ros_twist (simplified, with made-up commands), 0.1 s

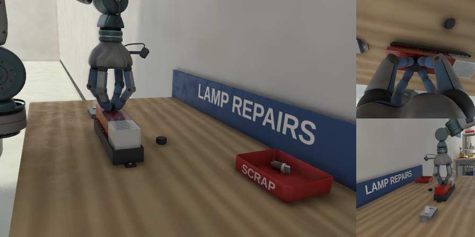R 461 -20 948, 0 0 -100, -55 -83 0, 21, tips 0 -19 157, 20 0 157, 0 20 158, -20 0 157. Base. Camera 340 -815 1130, 36 90 -27, 93 -36 5

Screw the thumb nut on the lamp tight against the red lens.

twist: {linear: {x: 0.003, y: 0.000, z: -0.001}, angular: {x: 0.00, y: 0.00, z: -1.74}}
gripper: {position: 0.006}
thumb: {thumb_x: 0.000, thumb_y: 0.000, thumb_z: 0.000}
index: {index_x: 0.000, index_y: 0.000, index_z: 0.000}
middle: {middle_x: 0.000, middle_y: 0.000, middle_z: 0.000}
ring: {ring_x: 0.000, ring_y: 0.000, ring_z: 0.000}
cmd_vel: {linear: {x: 0.000, y: 0.000}, angular: {z: 0.00}}
